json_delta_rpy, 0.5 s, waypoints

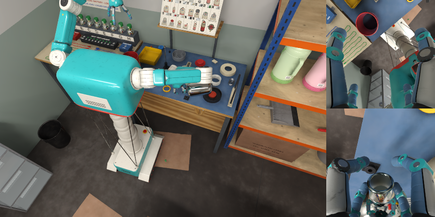R 315 -371 824, 8 -24 -97, 88 -44 18, 56, tips 0 -33 123, 32 0 123, 0 37 124, -37 0 124. L 377 33 1341, -1 0 -100, 0 -100 0, 126, tips 0 73 123, 73 0 123, 0 -73 123, -73 0 123. Base. Camera -633 -616 2019, 52 22 -82, 30 -95 -6

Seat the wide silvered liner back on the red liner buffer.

{"right": {"position": {"x": 0.2, "y": -1.3, "z": 20.8}, "rotation": {"roll": 1.1, "pitch": 0.2, "yaw": -0.5}, "grip": 0.11, "thumb": {"thumb_x": 0.0, "thumb_y": 17.3, "thumb_z": -6.1}, "index": {"index_x": -24.5, "index_y": 0.0, "index_z": -9.5}, "middle": {"middle_x": 0.0, "middle_y": -27.2, "middle_z": -9.5}, "ring": {"ring_x": 27.1, "ring_y": 0.0, "ring_z": -9.6}}, "left": {"position": {"x": 0.2, "y": 0.0, "z": 0.1}}}
